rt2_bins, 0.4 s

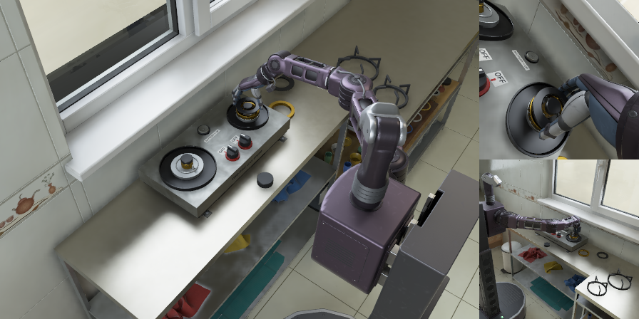R 618 -358 114, -3 5 -100, 94 34 -1, 76, tips 13 -7 104, 17 83 106, 4 80 105, -10 77 102, -23 77 91. Base. Camera -135 659 1232, 41 -53 -74, -79 -61 0

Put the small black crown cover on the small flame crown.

0 128 128 123 127 129 127 62 128 128 128 128 128 128 128 128 128 128 128 128 128 128 128 128 128 128
